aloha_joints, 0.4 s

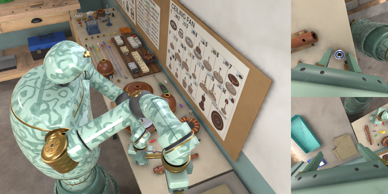R joints 118 -20 68 95 1 154 30, 399 -416 434, 0 0 -100, 0 100 0, 110. L joints 52 -1 -76 93 90 -129 -157, 346 -75 12, 0 -1 -100, -96 29 0, 48. Torso joints 316. Base. Camera 287 -738 1103, 9 71 -70, 99 -13 -1
[0.905, -0.021, -1.325, 1.629, 1.568, -2.250, -2.746, 0.44, 2.065, -0.341, 1.195, 1.664, 0.016, 2.685, 0.524, 1.00, 0.316, 0.000, 0.000, 0.000]

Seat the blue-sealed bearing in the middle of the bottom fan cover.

[0.914, -0.020, -1.326, 1.641, 1.587, -2.261, -2.728, 0.44, 2.066, -0.341, 1.195, 1.664, 0.015, 2.685, 0.524, 1.00, 0.316, 0.000, 0.000, 0.000]
